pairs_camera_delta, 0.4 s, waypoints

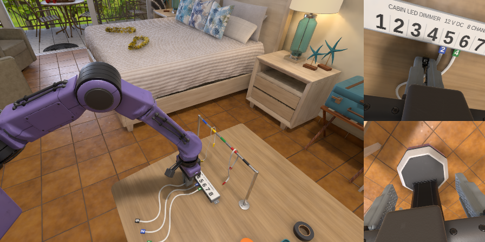R -217 417 322, -1 78 63, -15 62 -77, 94. L 23 239 798, 0 78 63, 53 54 -66, 9. Base. Camera 715, 1 -78 -63

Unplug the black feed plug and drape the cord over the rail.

R: position x=-1 y=+0 z=-1 rotation rx=+0.1 ry=+0.0 rz=-0.1 | L: position x=-46 y=-91 z=-113 rotation rx=+1.1 ry=-16.2 rz=-17.8 grip=-9 | base forward=+0 left=+0 turn_left=+0.0
